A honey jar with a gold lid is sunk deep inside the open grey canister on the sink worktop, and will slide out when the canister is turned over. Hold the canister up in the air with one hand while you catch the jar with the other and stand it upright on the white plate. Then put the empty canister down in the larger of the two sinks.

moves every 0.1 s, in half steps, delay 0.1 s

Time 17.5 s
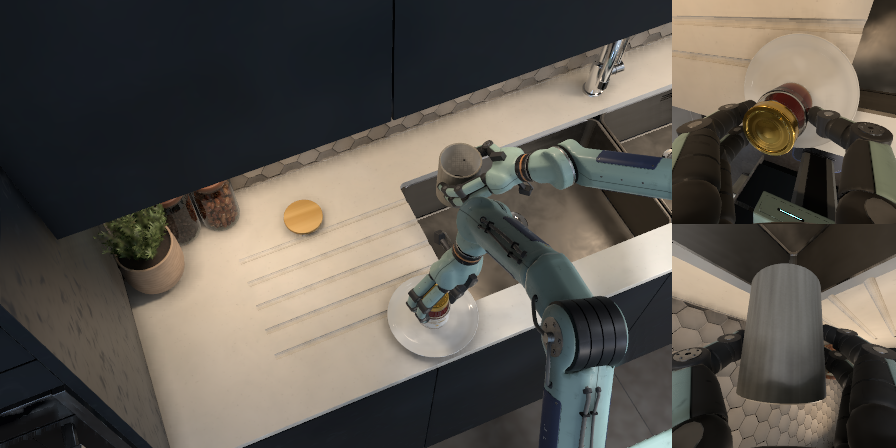C559 R551858492431563537453501412085t500445676i515554678m485551678e665783415 L534866415473595485581531550061t500542676i515457678m485459678e576756352

hold
hold
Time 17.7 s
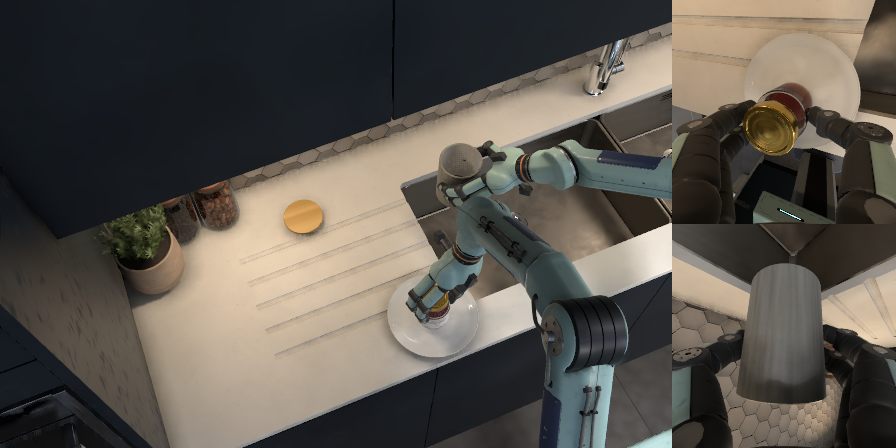C559 R551858492431562537453500412085t500445676i515554678m485551678e665783416 L534866415473595484581532550061t500542676i515457678m485459678e576756352

R502498499 L502500499
L502504499
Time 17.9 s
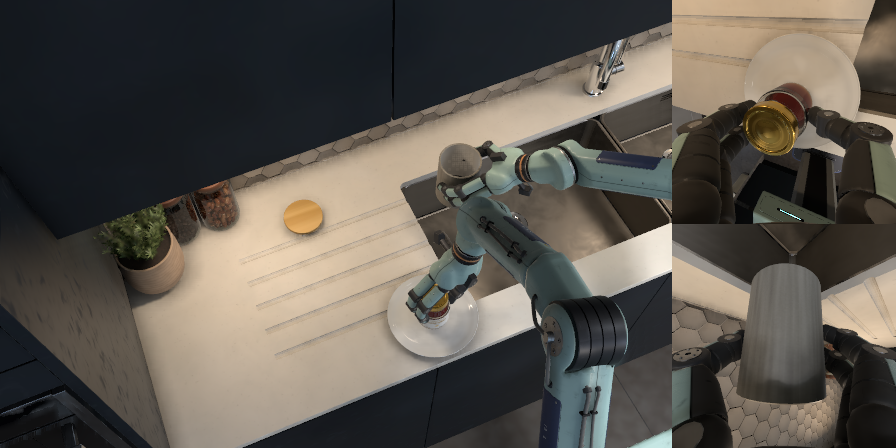C559 R551858492431562537453500412085t500445676i515554678m485551678e665783416 L534866415473595484581531550061t500542676i515457678m485459678e576756352

L501506497
L499506498
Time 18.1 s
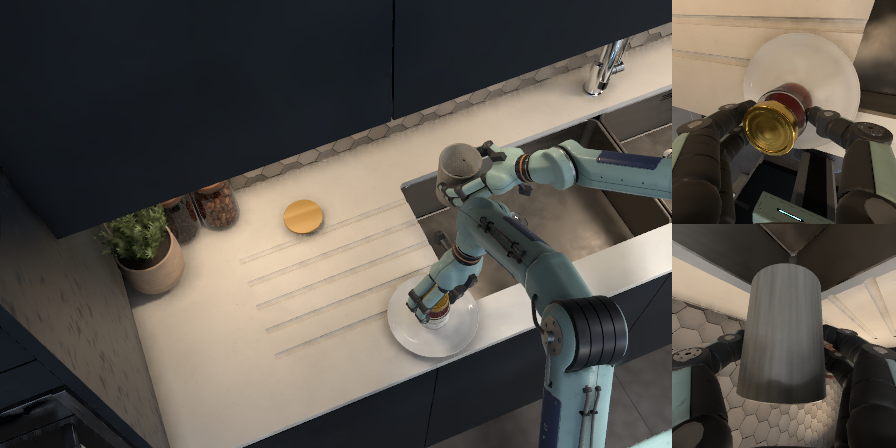C559 R551858492431562537453500412085t500445676i515554678m485551678e665783416 L534867415473595484581531550061t500542676i515457678m485459678e576757353

L500506500
L500506500
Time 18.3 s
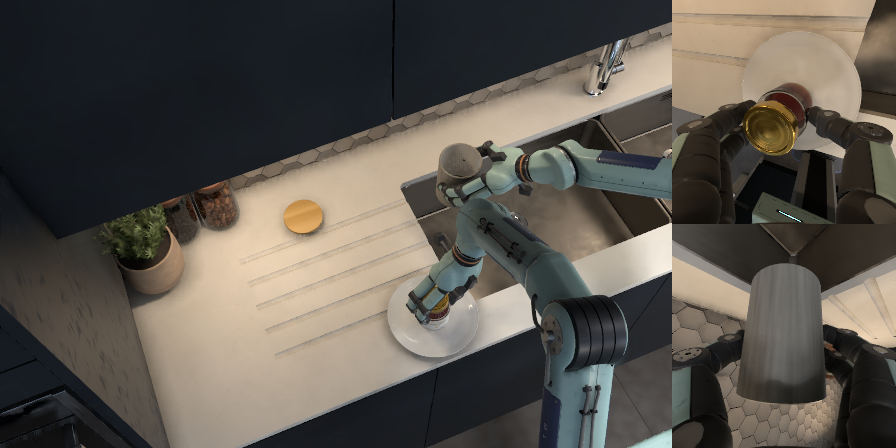C559 R551858492431562537453500412085t500445676i515554678m485551678e665783416 L534868415473595484581531550061t500542676i515457678m485459678e576757353

L500508500
L502508499
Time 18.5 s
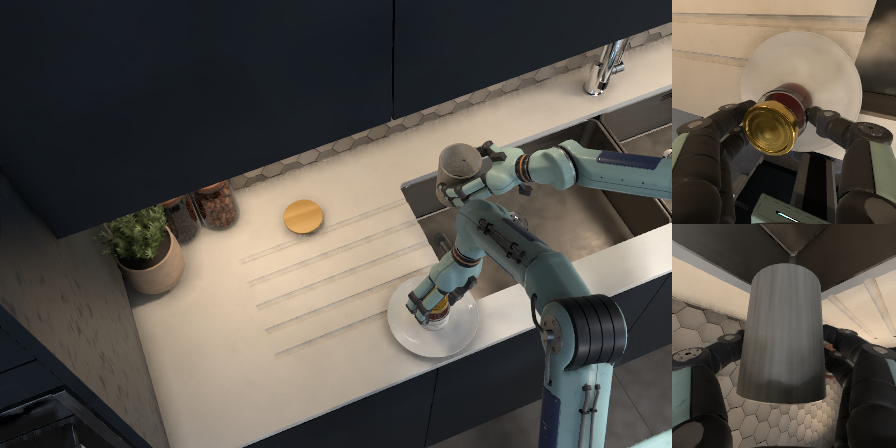C559 R551858492431562537453500412085t500445676i515554678m485551678e665783416 L534869415473595484581531550061t500542676i515457678m485459678e576757353

L502508499
L499500498
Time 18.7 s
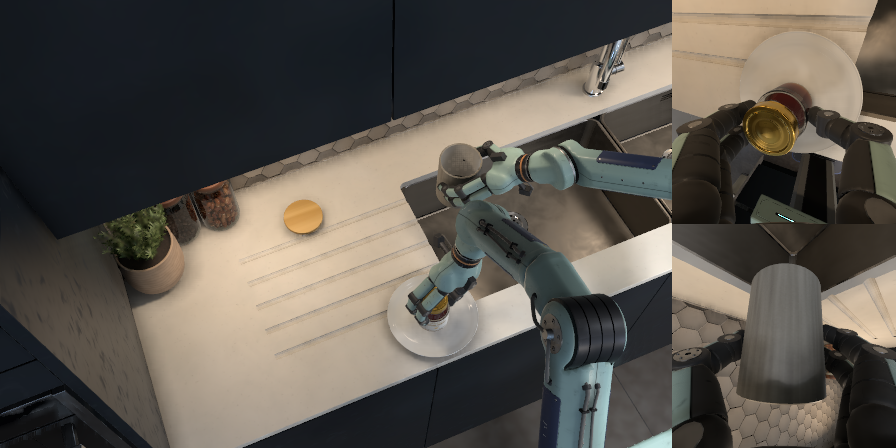C559 R551858492431562537453500412085t500445676i515554678m485551678e665783416 L534870415473595484581531550061t500541676i515457678m485459678e576758354

R500498500 L499498498
hold
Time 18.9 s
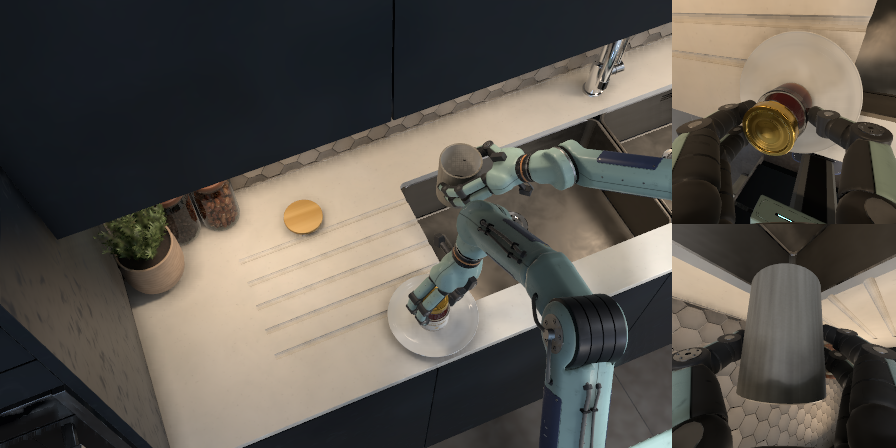C559 R551858492431562537453500412085t500445676i515554678m485551678e665783416 L534870415473595484581532550061t500542676i515457678m485459678e576758354

hold
hold
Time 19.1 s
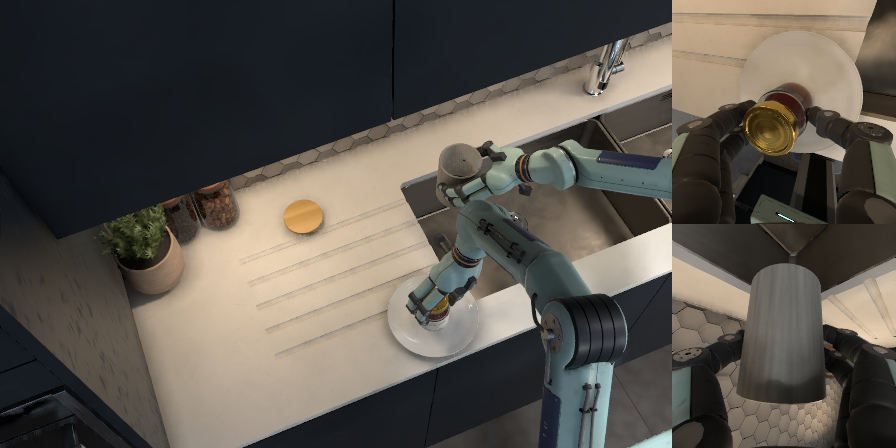C559 R551858492431562537453500412085t500445676i515554678m485551678e665783416 L534870415473595484581532550061t500542676i515457678m485459678e576758354

hold
R502508499 Lt500484497i500513498m500513498
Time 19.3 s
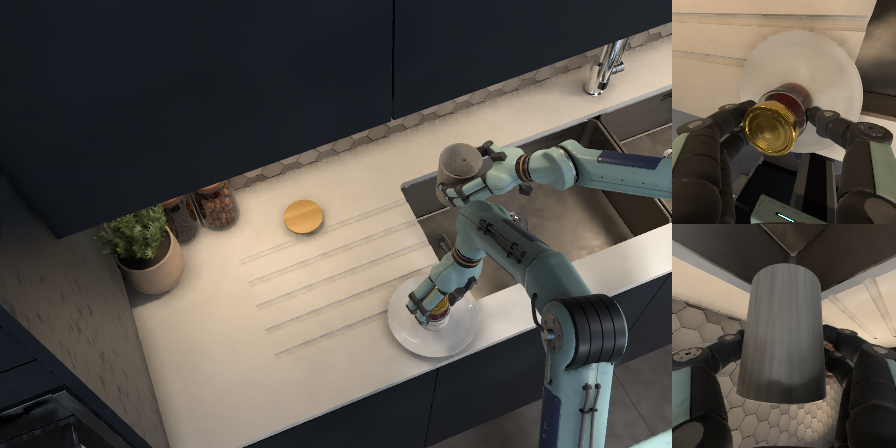C559 R551858492431562537453500412085t500445676i515554678m485551678e665783416 L534870415473595484581532550061t500542676i515457678m485459678e576758354

R501520497 L499498498t500499500i500501500m500501500
R502536499 Lt500501500i500499500m500499500
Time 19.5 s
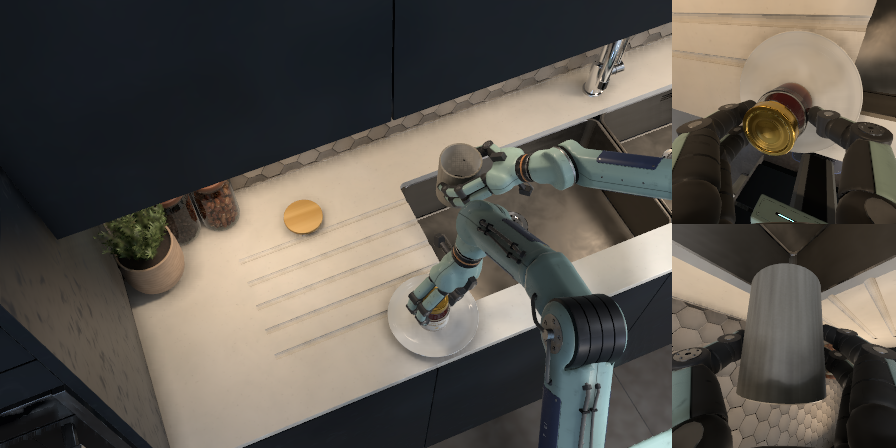C559 R551859492431562537453501412085t500445676i515554678m485551678e665784416 L534870415473595484581531550061t500542676i515457678m485459678e576758354

R500550500
R500562500 Lt500499500i500499500m500499500
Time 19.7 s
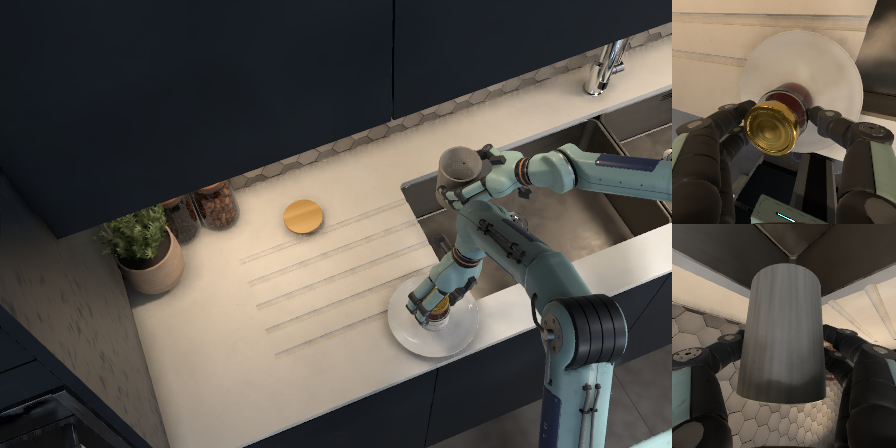C559 R551862492431562537453501412085t500445676i515554678m485551678e664785417 L534869415473595484581531550064t500544676i515456678m485459678e576758354

R500562500 Lt500500499i500499500m500499500
R501562497499500498500 Lt500504500i500495500m500495500
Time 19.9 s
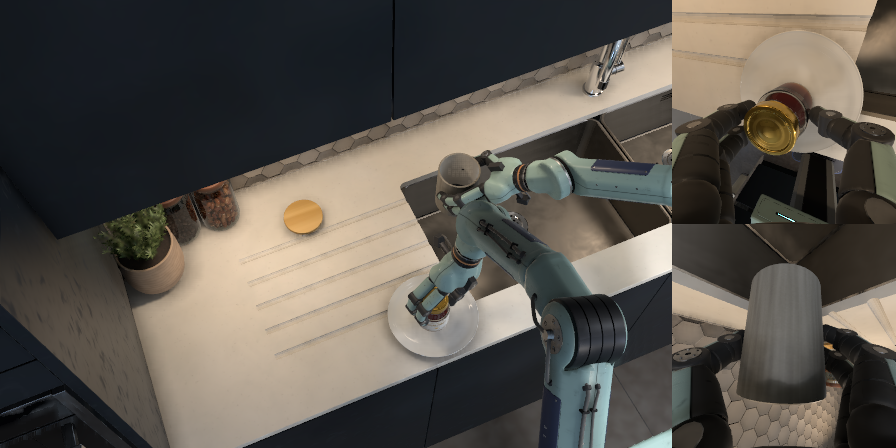C559 R551869492431562537453500412085t500444676i515554678m485551678e664789418 L534869415473595484581531550065t500544676i515455678m485458678e576758353

R502564499 L501496497t500509500i500491500m500490500
R500564500 L506484492t500512500i500489500m500488500
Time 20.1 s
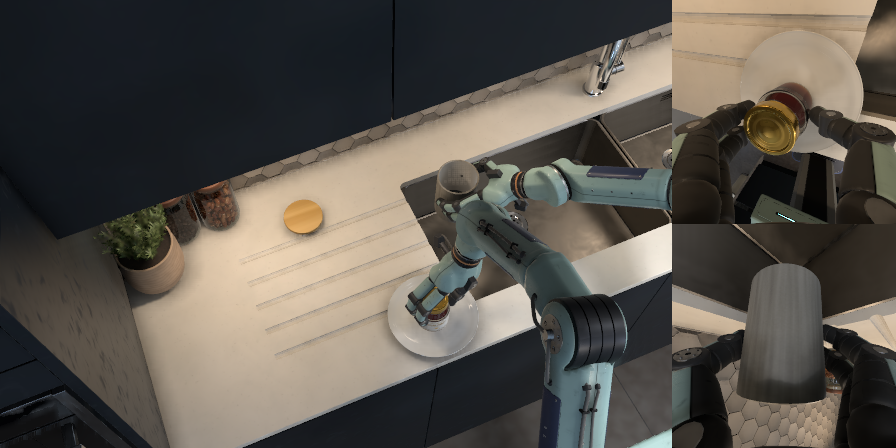C559 R551876492431563537453500412085t500445676i515554678m485551678e662792420 L534869415473595484581531550068t500546676i515454678m485457678e576757353

R502564499 L511470484t500511500i500490500m500489500
R501560497 L518446471i500494500
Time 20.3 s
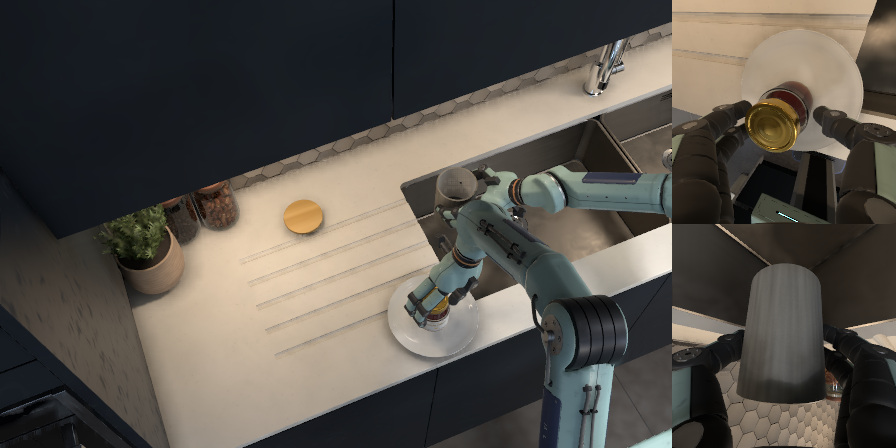C559 R551884492432563537453500412085t500445676i515554678m485551678e661796421 L534868414473595484581531550082t500553676i515447678m485449678e576757352

R502560499 L525428460i500498500
R502562499 L529422446
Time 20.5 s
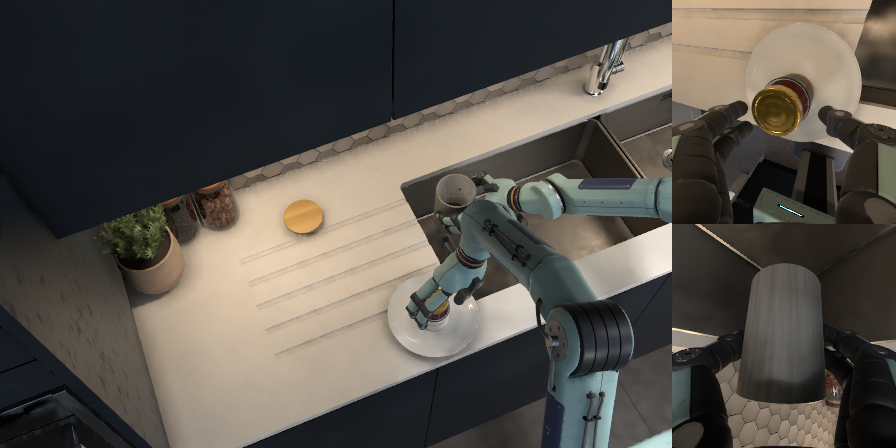C559 R551891492432563537453500412085t500444676i515554678m485551678e660800423 L536863412473595485581531550092t500558676i515442678m485444678e577753348

R502562499 L528424436
R502560499 L523436423
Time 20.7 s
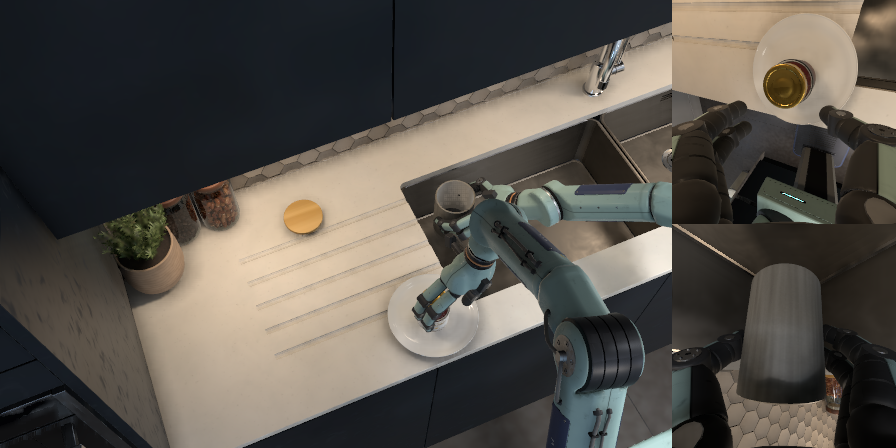C559 R551898492432563537453500412085t500445676i515554678m485551678e660805424 L539854406473595485581531550094t500559676i515442678m485443678e577748340

R502556499497500499500 L520452413
R500548500 L518466408
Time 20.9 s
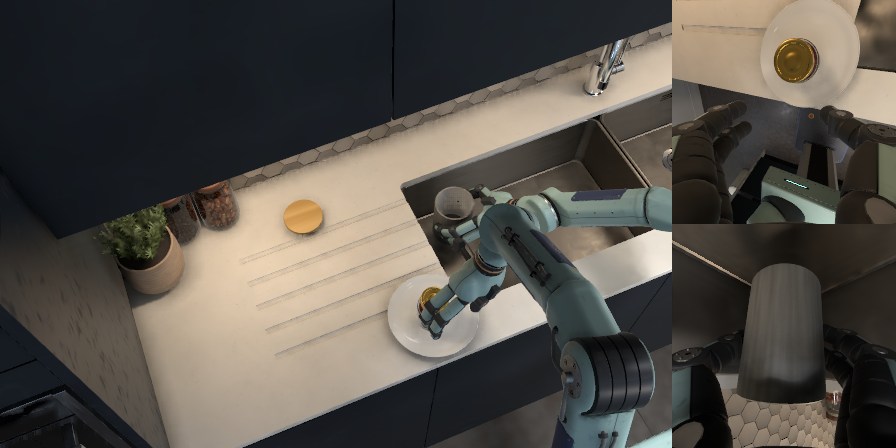C559 R551905492432563537453500412085t500444676i515554678m485551678e659810425 L541847398473595485581531550094t500559676i515442678m485443678e577742330

R499538498 L515476411
R502524499 L510486427
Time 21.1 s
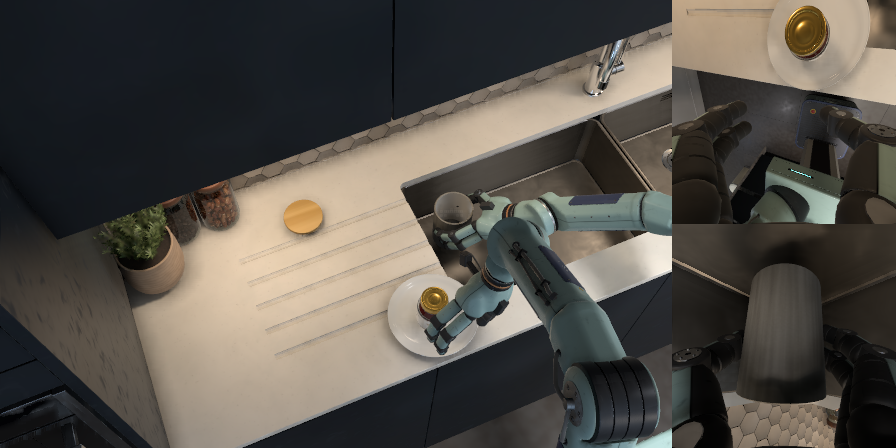C559 R551911492432564536453499412085t500445676i515554678m485551678e658815426 L543843388473595485581531550094t500559676i515442678m485443678e575738320

R502514499 L507492451
R501506502 L505496475
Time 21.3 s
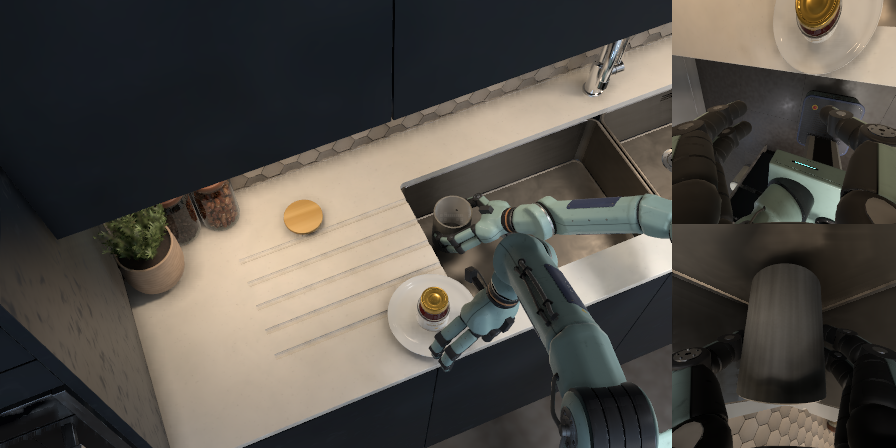C559 R551914492432564536453500412085t500445676i515554678m485551678e658817427 L544842380473595485581531550094t500559676i515442678m485443678e572735312

hold
hold
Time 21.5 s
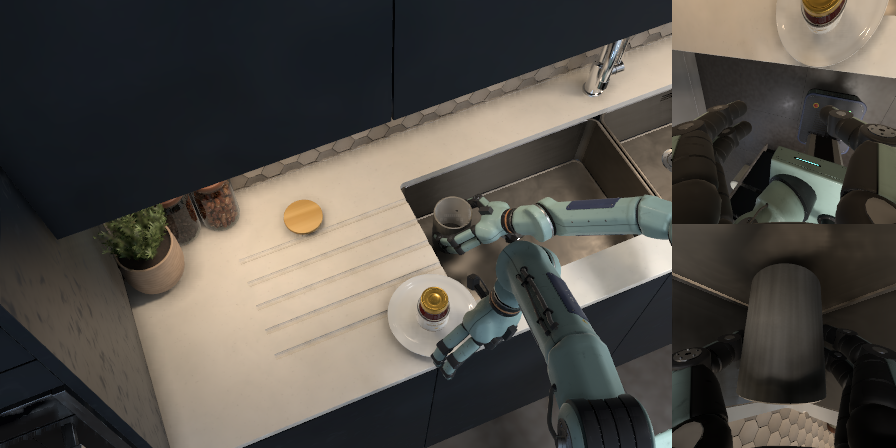C559 R551915492432564536453500412085t500445676i515554678m485551678e658818427 L545841377473595485581531550094t500559676i515442678m485443678e570735309

hold
hold
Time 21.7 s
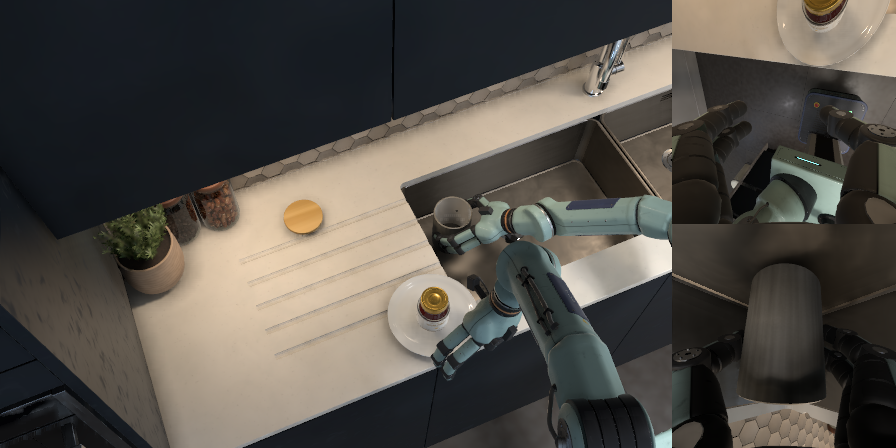C559 R551915493432564536453500412085t500445676i515554678m485551678e658818427 L545841377473595484581531550094t500559676i515442678m485443678e570735309

hold
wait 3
R501500497
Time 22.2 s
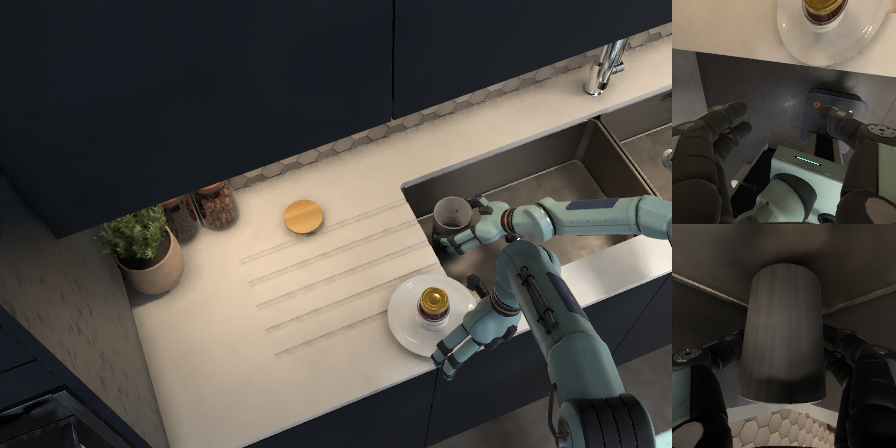C559 R551915493432564536453500412085t500445676i515554678m485551678e658818427 L545841377473595484581531550094t500559676i515442678m485443678e571735309

R499506498
R499508498
